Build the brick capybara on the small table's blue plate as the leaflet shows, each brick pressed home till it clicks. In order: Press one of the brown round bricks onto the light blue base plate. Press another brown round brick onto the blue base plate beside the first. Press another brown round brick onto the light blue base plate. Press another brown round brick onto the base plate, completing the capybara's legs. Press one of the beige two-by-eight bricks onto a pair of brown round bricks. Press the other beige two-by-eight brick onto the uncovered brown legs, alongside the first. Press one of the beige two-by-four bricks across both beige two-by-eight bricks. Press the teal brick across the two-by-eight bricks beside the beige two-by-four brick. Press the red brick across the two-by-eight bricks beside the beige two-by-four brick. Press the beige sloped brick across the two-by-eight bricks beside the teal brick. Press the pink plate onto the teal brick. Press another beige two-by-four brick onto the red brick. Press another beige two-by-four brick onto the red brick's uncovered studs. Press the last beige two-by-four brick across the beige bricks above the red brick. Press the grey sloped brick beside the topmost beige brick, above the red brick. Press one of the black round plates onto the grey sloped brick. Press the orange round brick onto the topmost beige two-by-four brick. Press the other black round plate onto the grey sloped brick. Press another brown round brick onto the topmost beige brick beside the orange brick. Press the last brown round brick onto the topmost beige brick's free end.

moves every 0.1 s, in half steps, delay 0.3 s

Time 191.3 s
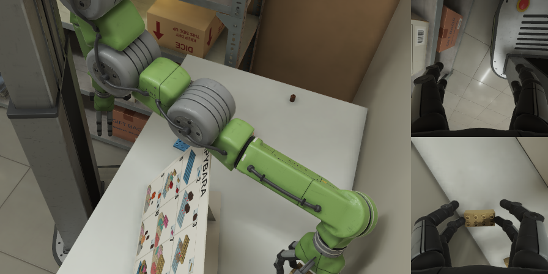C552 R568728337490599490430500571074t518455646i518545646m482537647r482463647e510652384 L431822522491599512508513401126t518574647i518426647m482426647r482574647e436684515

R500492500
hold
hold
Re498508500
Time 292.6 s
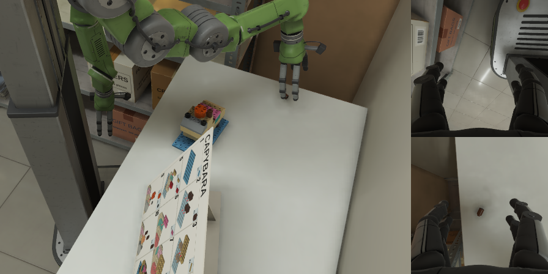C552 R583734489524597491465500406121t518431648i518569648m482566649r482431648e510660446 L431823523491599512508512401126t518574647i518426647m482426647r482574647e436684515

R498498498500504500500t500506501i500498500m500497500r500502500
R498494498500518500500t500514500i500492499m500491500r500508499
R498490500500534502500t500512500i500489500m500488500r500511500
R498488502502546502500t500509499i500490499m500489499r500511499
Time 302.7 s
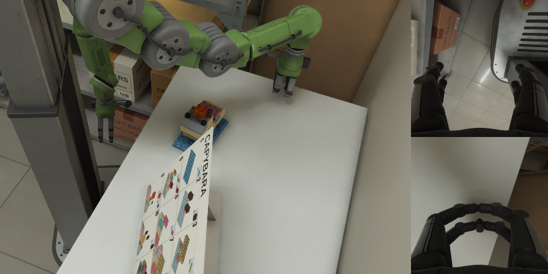C552 R576744490495600501513500599000t518492630i518504630m482513631r482487631e516670445 L431833523491599512507512401126t518574647i518426647m482426647r482574647e436694515

R502498486500446500500
R504498486500446500500
R506498486498448500500
R506498486500448500500
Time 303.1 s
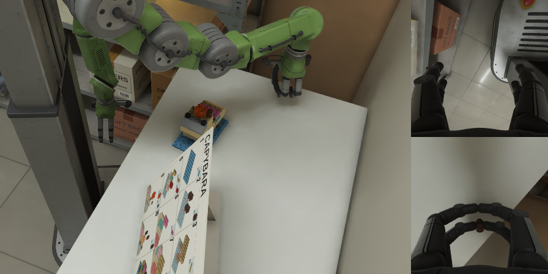C552 R576744487495600499474500596000t518492630i518504630m482513631r482487631e516670444 L431833523491599512507512401126t518574647i518426647m482426647r482574647e436694515

R506498486500448500500
R506498486500450500500
R506498488500450500500
R508498490500448498500
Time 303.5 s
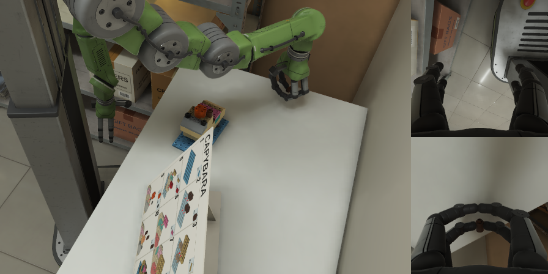C552 R578744485496600497438500578000t518492630i518504630m482513631r482487631e517670444 L431833523491599512507512401126t518574647i518426647m482426647r482574647e436694515

R508496490500448498500
R508496490498448500500
R508498490494446502500
R510496492492448502500
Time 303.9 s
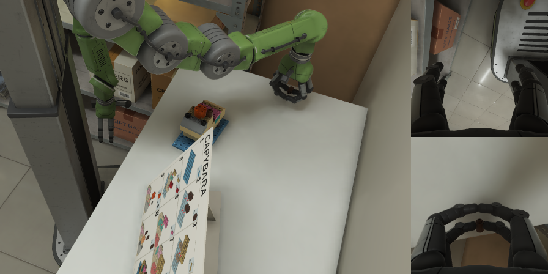C552 R580744482498600496413500549000t518492630i518504630m482513631r482487631e517670443 L431833523491599512507512401126t518574647i518426647m482426647r482574647e436694515

R508496494488452502500
R508496494486452500500
R508496496484450498500
R508494496482450496500
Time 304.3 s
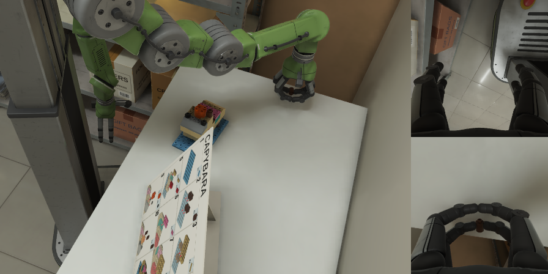C552 R582744480499600491401500510000t518492630i518504630m482513631r482487631e519667444 L431833523491599512507512401126t518574647i518426647m482426647r482574647e436694515

R508494496482452494500
R506494496482452492500
R506496496482454490500
R506496498480454486500
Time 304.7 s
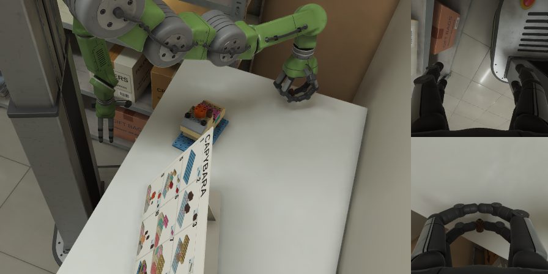C552 R584743479505598480404500473000t518492630i518504630m482513631r482487631e520664448 L431833523491599512507512401126t518574647i518426647m482426647r482574647e436694515

R504494498480454484500
R504494500480456482500
R504494500482456480500
R502494500482456476500
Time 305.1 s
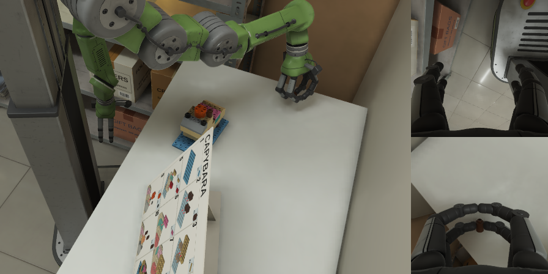C552 R587742479522593471419500441000t518492630i518504630m482513631r482487631e515667449 L431833523491599512508512401126t518574647i518426647m482426647r482574647e436694515

R500496498482458474500
R500496498484460472500
R500496498486462468500
R496498498486470462500
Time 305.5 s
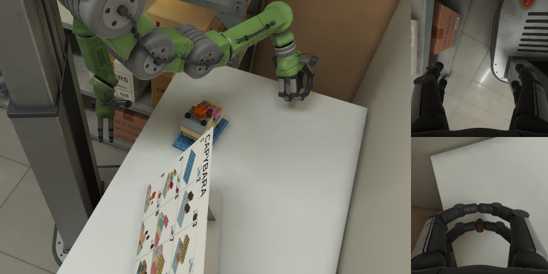C552 R589741479545584469444500417000t518492630i518504630m482513631r482487631e505675446 L431833523491599512507512401126t518574647i518426647m482426647r482574647e436694515

R494500498486480456500
R494508496483490444500
R492516498483496436500
R492510504490498456500
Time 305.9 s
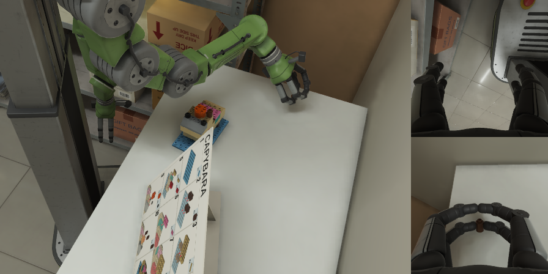C552 R589739479571566476469500405000t518492630i518504630m482513631r482487631e493684439 L431833523491599512507512401126t518574647i518426647m482426647r482574647e436694515

hold
R500500498500500496500
hold
hold
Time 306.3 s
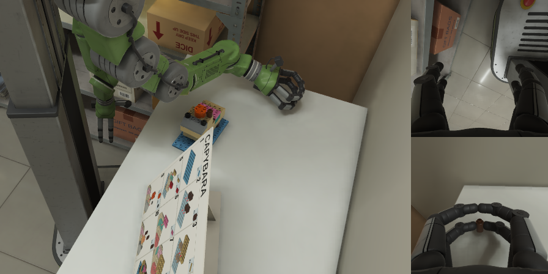C552 R588740479591532475474500404000t518492630i518504630m482513631r482487631e489687440 L431833523491599512508512401126t518574647i518426647m482426647r482574647e436694515

hold
hold
R498506500
R498514498
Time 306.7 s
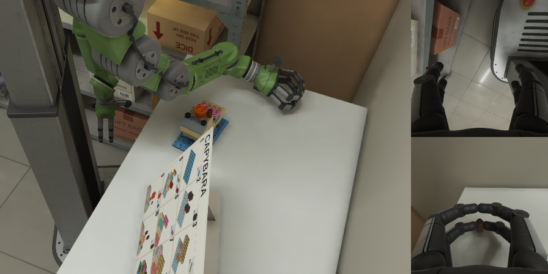C552 R589740479592530475474500403000t518492630i518504630m482513631r482487631e489687440 L431833523491599512508512401126t518574647i518426647m482426647r482574647e436694515

R500518498
R500518498
R498516498
R500512500
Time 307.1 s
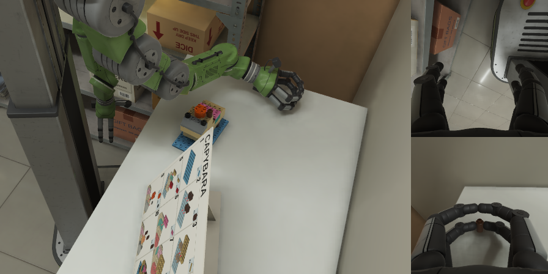C552 R588742479592531475474500404000t518492630i518504630m482513631r482487631e490687441 L431833523491599512508512401126t518574647i518426647m482426647r482574647e436694515

R498510500
R496504500
R494504498
R494504498
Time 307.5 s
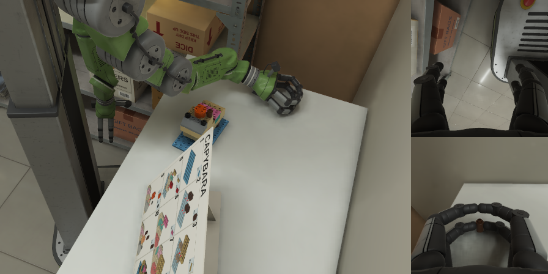C552 R588746479592531475474500404000t518492630i518504630m482513631r482487631e491685443 L431833523491599512508512401126t518574647i518426647m482426647r482574647e436694515

R496502498
R496500498
hold
hold
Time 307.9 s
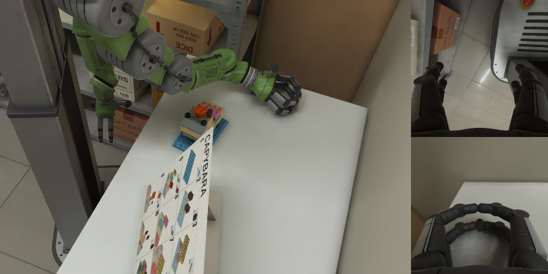C552 R588747480592531475474500404000t518492630i518504630m482513631r482487631e492685444 L431833523491599512508512401126t518574647i518426647m482426647r482574647e436694515

hold
Rt500499500i500500499m500498499r500502499
Rt500493501i500509501m500503500r500497500
Rt500485502i500518501m500509500r500491500
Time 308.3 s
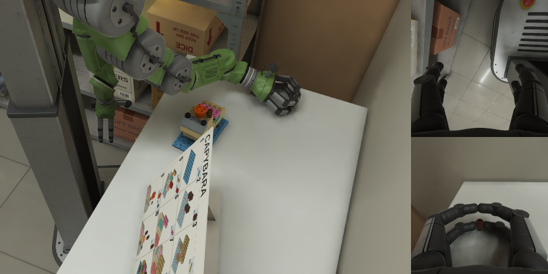C552 R587747480592531475474500404000t518492630i518504630m482513631r482487631e491685443 L431833523491599512508512401126t518574647i518426647m482426647r482574647e436694515

Rt500485500i500520501m500511500r500489500
Ri500514500
hold
Rt500499500
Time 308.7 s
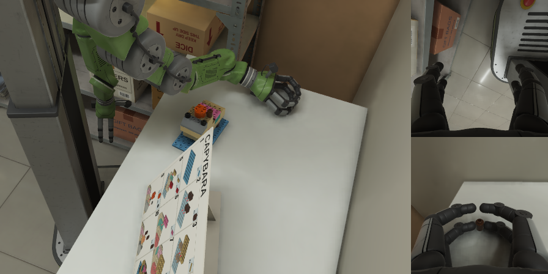C552 R587747480592531475474500404010t518485631i518511631m482516631r482484631e491685443 L431833523491599512508512401126t518574647i518426647m482426647r482574647e436694515

Ri500501500
Ri500499500
Ri500499500
hold
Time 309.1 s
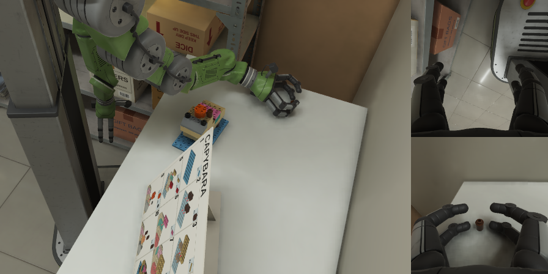C552 R587747480592531475474500404034t518475631i518525631m482525631r482475631e491685443 L431833523491599512508512401126t518574647i518426647m482426647r482574647e436694515

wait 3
R500494498
R500486498
R498476498
R498466498
R498462498
R500462498
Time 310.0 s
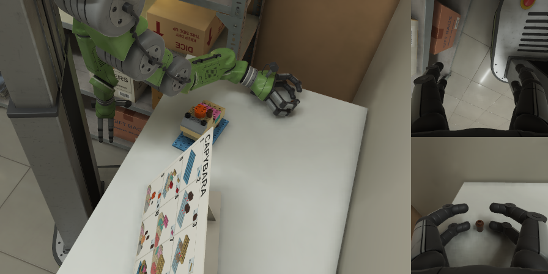C552 R587746480592531475474500403033t518475631i518524631m482525631r482475631e491686443 L431833523491599512508512401126t518574647i518426647m482426647r482574647e436694515

R500466500
R500474498
R500484498
hold
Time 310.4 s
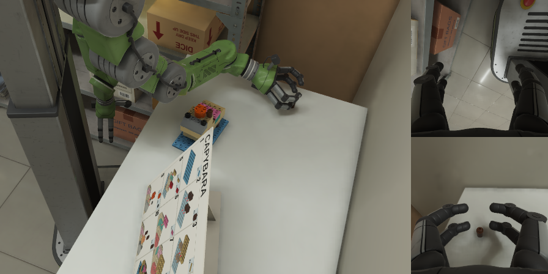C552 R587738480592531475474500403033t518475631i518524631m482525631r482475631e488687439 L431833523491599512508512401126t518574647i518426647m482426647r482574647e436694515

hold
hold
Rt500497502i500504502m500503502r500497502
Rt500480509i500521510m500521510r500480510
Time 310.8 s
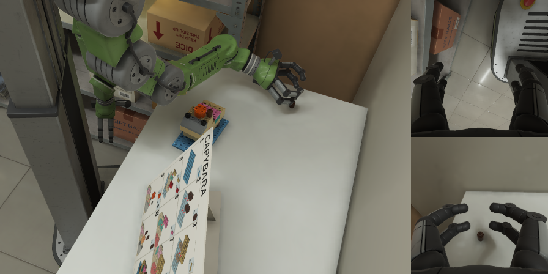C552 R587734480592531475474500404033t518475631i518524631m482525631r482475631e487688437 L431833523491599512508512401126t518574647i518426647m482426647r482574647e436694515

Rt500453508i500550510m500550510r500450510
Rt500436497i500567498m500567498r500433498
Rt500446488i500558488m500557488r500442488
Rt500469487m500533486
Rt500487493r500487492
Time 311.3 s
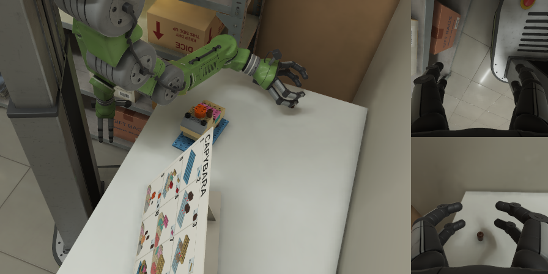C552 R587734480592531475474500404074t518455640i518544641m482545641r482456641e487688437 L431833523491599512508512401126t518574647i518426647m482426647r482574647e436694515

Rt500496497m500504497
hold
R498498498500504504500t500507505i500494503m500493504r500506503
R498498498502510508500t500512510i500488507m500487508r500512507
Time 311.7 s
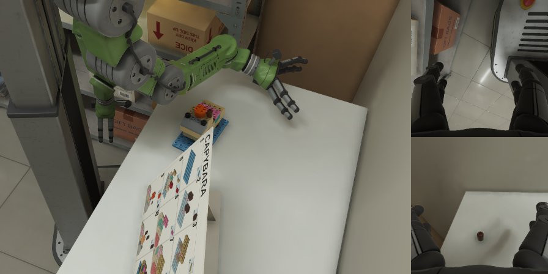C552 R587734480592531475474500404126t518401628i518601630m482601630r482399630e487688437 L431833523491599512508512401126t518574647i518426647m482426647r482574647e436694515

R500498500504512512500t500512510i500488507m500487508r500513507
R500498498506514514500t500511509i500488508m500488508r500512508
R500498498506516514500t500511508i500489508m500489508r500512508
R500498498506516514500t500511507i500488508m500488508r500510507
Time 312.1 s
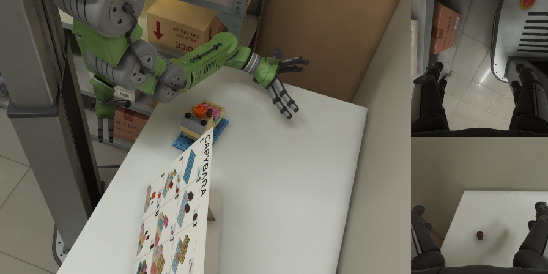C552 R587734480590533472470500404126t518405632i518596632m482596633r482404632e488687439 L431833523491599512508512401126t518574647i518426647m482426647r482574647e436694515

R498498498508518516500t500510506i500487507m500488507r500511507
R498496498510520518500t500509504i500487505m500487504r500511505
R500496498510518518500t500507502i500488503m500487502r500511503
R500498496510518516500t500506501i500490502m500489501r500510502
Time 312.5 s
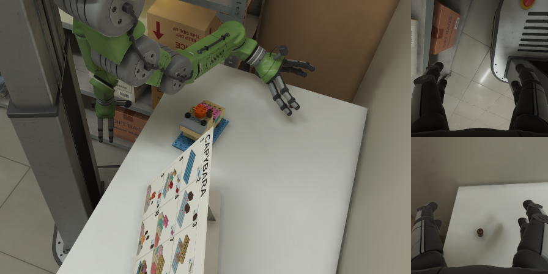C552 R587734479582544464460500408126t518419643i518583642m482582642r482418641e491684443 L431833523491599512508512401126t518574647i518426647m482426647r482574647e436694515

R500498496510520516500t500504500i500488500m500488500r500511500
R500496496510520516500t500505500i500488500m500488500r500513500
R498498496512520514500t500507500i500489500m500488500r500512500
R498498496512518514500t500510500i500488500m500488500r500512500
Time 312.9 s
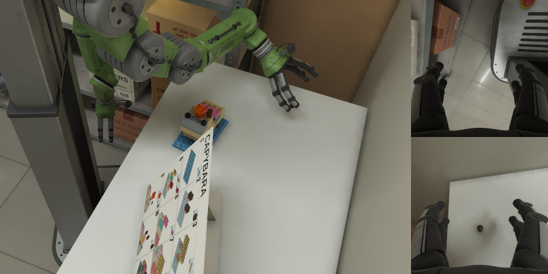C552 R587734479570556457447500415122t518429647i518568647m482566647r482431646e496679448 L431833523491599512508512401126t518574647i518426647m482426647r482574647e436694515

R500496496512518514500t500509500i500488500m500488500r500512500
R500496496514520514500t500509500i500489500m500488500r500512500
R500498496514520514500t500509500i500488500m500488500r500512500
R500498496514518514500t500509500i500488500m500488500r500512500
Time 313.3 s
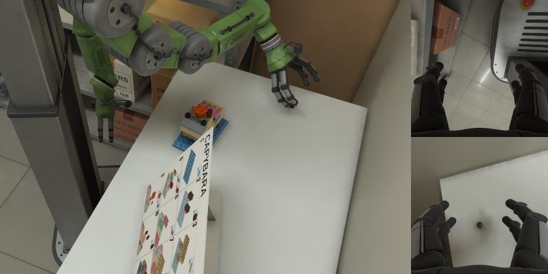C552 R586735479557567452435500424100t518438647i518554647m482552647r482445647e502674451 L431833523491599512507512401126t518574647i518426647m482426647r482574647e436694515

R500498496514518512500t500510500i500488500m500488500r500512500
R498498496514520512500t500510500i500488500m500488500r500512500
R498496496516520512500t500510500i500488500m500488500r500512500
R500496494516518510500t500510500i500488500m500494500r500512500
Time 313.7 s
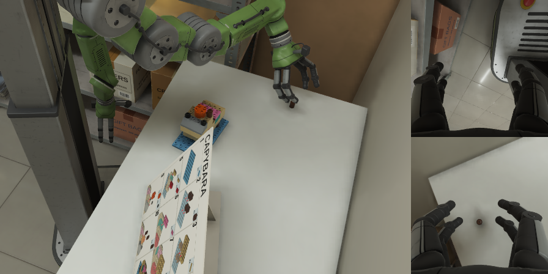C552 R586735478542577452425500434074t518450647i518540647m482538647r482459647e508669453 L431833523491599512508512401126t518574647i518426647m482426647r482574647e436694515

R500498494516518510500t500512500i500494500m500495500r500505500
R498498494516520510500t500512500i500495500m500496500r500505500
R498498496516520508500t500513500r500503500
R498498496518518508500t500504498i500492498m500493498r500508498
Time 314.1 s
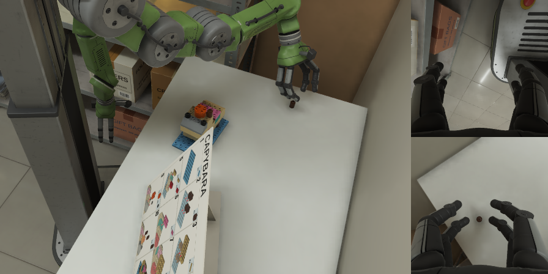C552 R586734478529585456416500445048t518462647i518526647m482525647r482473647e513666453 L431833523491599512507512401126t518574647i518426647m482426647r482574647e436694515

R498496494518518508500t500511496i500481494m500482494r500519494
R500496494518518506500t500502500i500498500m500498500r500501500
R498498494518518506500t500509499i500493498m500493498r500507498
R498498494518518506500t500498502i500511503m500510503r500490503
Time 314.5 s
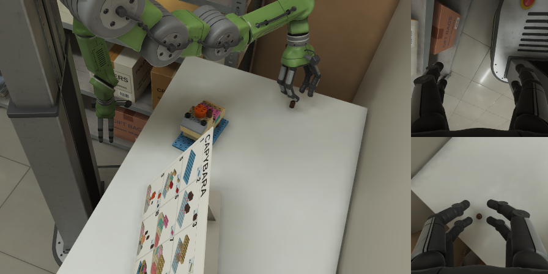C552 R585735477516592464409500458029t518476647i518521647m482521646r482479646e516664451 L431833523491599512507512401126t518574647i518426647m482426647r482574647e436694515

R498498494516518504500i500508502
R498498494514516504500
R498498496512512504500
R498498496512512502500
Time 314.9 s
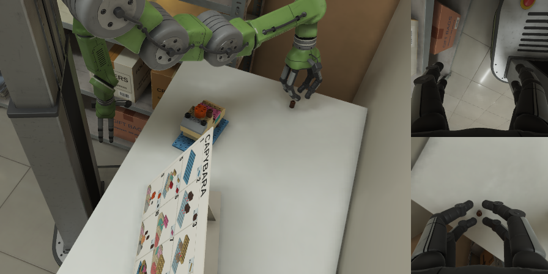C552 R585735477507597475404500471014t518482645i518513645m482513644r482486644e518665447 L431833523491599512507512401126t518574647i518426647m482426647r482574647e436694515

R498498496510510500500
hold
hold
R498500498
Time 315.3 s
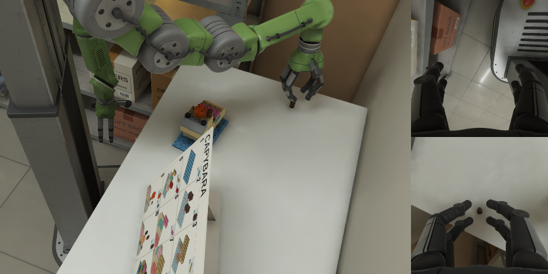C552 R585734476503599484402500482026t518479647i518521647m482521646r482479646e519666444 L431833523491599512508512401126t518574647i518426647m482426647r482574647e436694515

hold
R498506498
R498518498
R498530496
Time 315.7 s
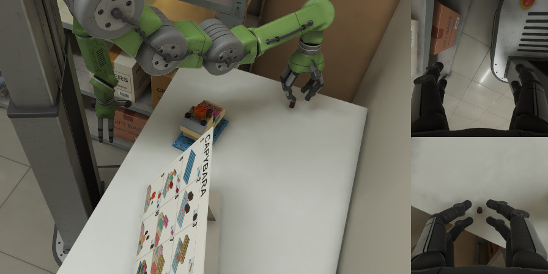C552 R585735476503599486401500484026t518479647i518521647m482521646r482479646e519667443 L431833523491599512508512401126t518574647i518426647m482426647r482574647e436694515

R500538498500500500500
R498538498
R498532498
R498520498
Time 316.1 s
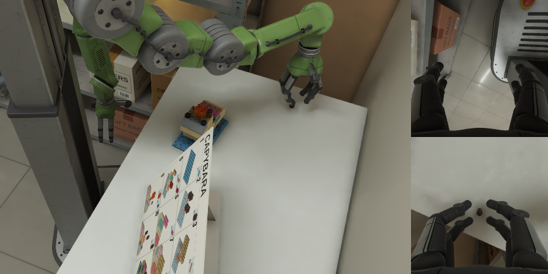C552 R585739476502599486401500484026t518479647i518521647m482521646r482479646e519667444 L431833523491599512507512401126t518574647i518426647m482426647r482574647e436694515

R498506498502500500500
R498500498
hold
hold
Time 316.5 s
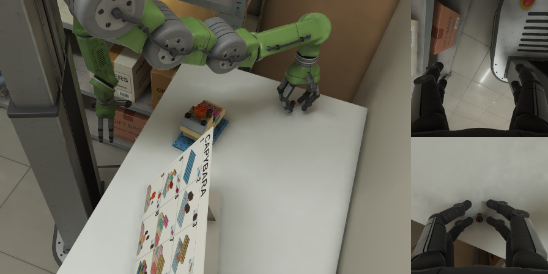C552 R585746476502599486401500484026t518479647i518521647m482521646r482479646e520666444 L431833523491599512507512401126t518574647i518426647m482426647r482574647e436694515

Rm500488498r500512498
Rm500485495r500515495
Rm500485494r500515494
Rm500485493r500515493
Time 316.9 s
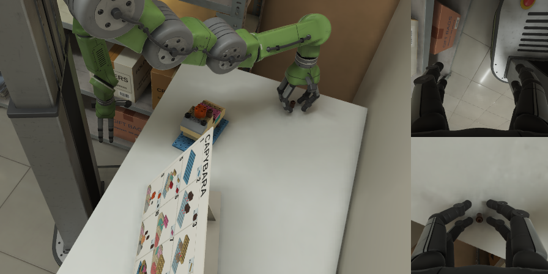C552 R585746476502599486401500484026t518479647i518521647m482521646r482479646e520666444 L431833523491599512508512401126t518574647i518426647m482426647r482574647e436694515

Rm500486493r500514493
Rm500486493r500514493
hold
hold
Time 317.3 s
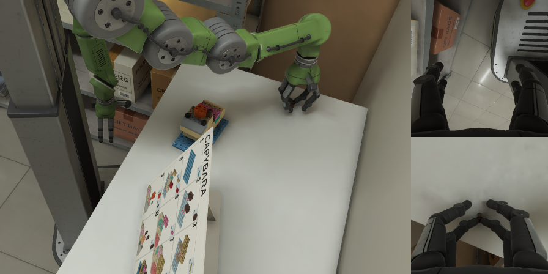C552 R585746476502599486401500484026t518479647i518521647m482510643r482490643e520666444 L431833523491599512507512401126t518574647i518426647m482426647r482574647e436694515

hold
R498482498
R496462498500504500500
R484446496500518500500
R468440490500536500500
R452448485500550500500
R442458483500558500500
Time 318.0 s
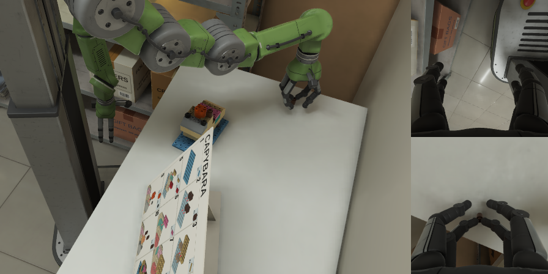C552 R585741476502599486401500487026t518478647i518521647m482510643r482490643e519667444 L431833523491599512507512401126t518574647i518426647m482426647r482574647e436694515

R436466481498560502500
R434472481498560502500
R432476481500560502500 L500500498
R430476481500560502500
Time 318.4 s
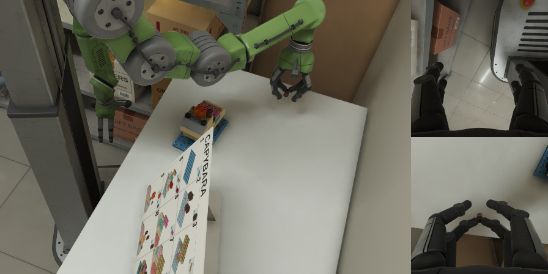C552 R574730473497599487403501525026t518478647i518521647m482510643r482490643e512672440 L431833523491599512508512401126t518574647i518426647m482426647r482574647e436694515

R430476481500560502500
R430478481500560502500e454494471
R432478481500560502500e452484469 Le498500500
R432478479498560502500e450482467
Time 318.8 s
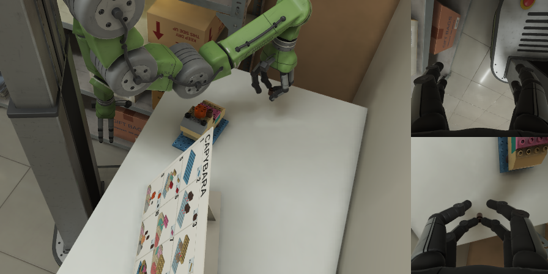C552 R559725469492599490423500564026t518478647i518521647m482510643r482490643e503677434 L431833522491599512508512401126t518574647i518426647m482426647r482574647e436694515

R430478479498560502500e448482465
R430478481500560502500e446482463 Le496500502
R430478481500558502500e444484463
R430478481500558502500e444484461
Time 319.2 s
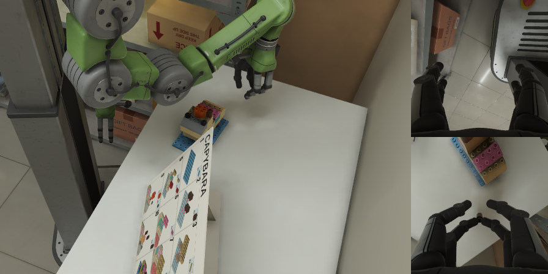C552 R545720465489599495459500591026t518478647i518521647m482510643r482490643e491675427 L431833522491599512507512401126t518574647i518426647m482426647r482574647e436694515

R430478481500560502500e442484461
R432480479500560502500e442486459
R432482479500560502500e440488457
R430484481500560502500e440490455 Le492500502
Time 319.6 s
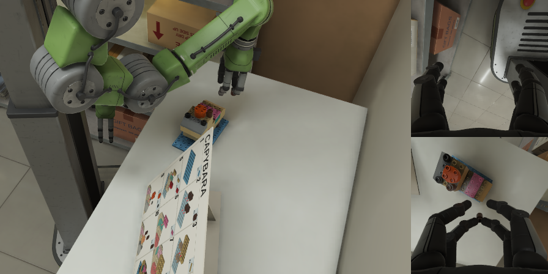C552 R529715462488599501502500600026t518478647i518521647m482510643r482490643e479672419 L431833522491599512507512401126t518574647i518426647m482426647r482574647e436694515

R430490481500558502500e442502455
R434498481500554502500
R454510487500544502500
R478520494500530502500
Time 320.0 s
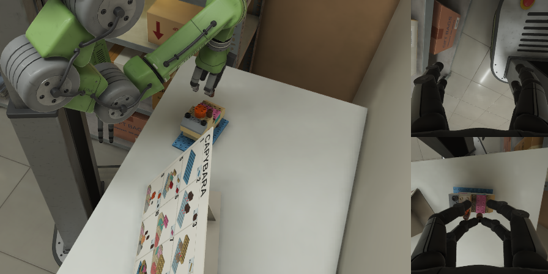C552 R514711458489599507546499589026t518478647i518521647m482510643r482490643e465670409 L431833522491599512508513401126t518574647i518426647m482426647r482574647e436694515

R494514498500514502500
R500506500500504502500
hold
R500500500
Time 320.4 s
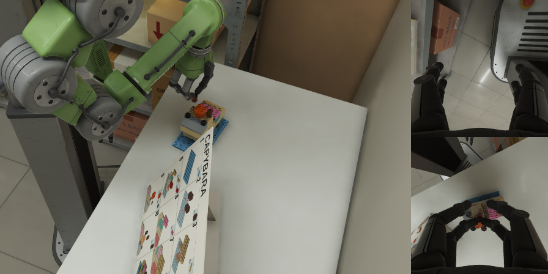C552 R506713455491599510570499572026t518478647i518521647m482510643r482490643e457675402 L431833522491599512508513401126t518574647i518426647m482426647r482574647e436694515

hold
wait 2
R502500500
hold
hold
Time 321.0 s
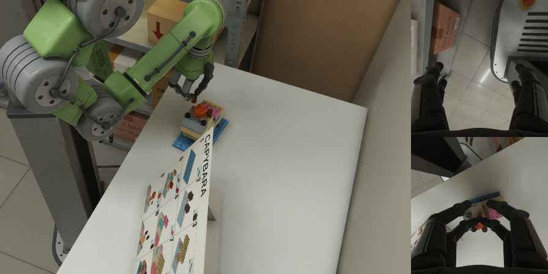C552 R506713455491599510570500571026t518478647i518521647m482510643r482490643e457675402 L431833522491599512508513401126t518574647i518426647m482426647r482574647e436694515

hold
R500508500
R498516500498500502500
R498518500
R500518500
R502516498
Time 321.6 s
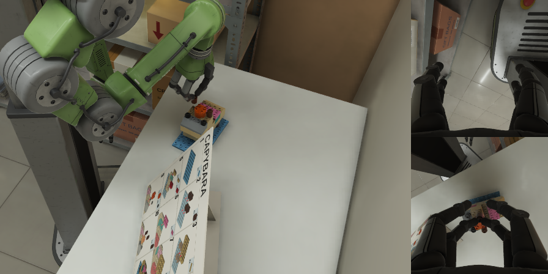C552 R506714456491599510570499571026t518478647i518521647m482510643r482490643e457676402 L431833522491599512508513401126t518574647i518426647m482426647r482574647e436694515

R502514498
R502510498
R502506498
R500508498
